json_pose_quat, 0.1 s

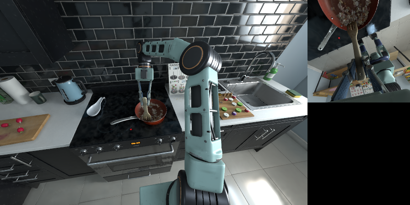R 470 106 260, -50 8 -86, -16 -99 0, 23. Base. Camera 3 123 671, 74 -11 -67, -14 -99 0
{"arm": {"position": [0.470, 0.106, 0.260], "rotation": [0.021, -0.962, 0.075, 0.263], "gripper": 0.023}, "base": [0.000, 0.000, 0.000]}

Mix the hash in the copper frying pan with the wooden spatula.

{"arm": {"position": [0.474, 0.124, 0.260], "rotation": [0.048, -0.953, 0.158, 0.256], "gripper": 0.000}}
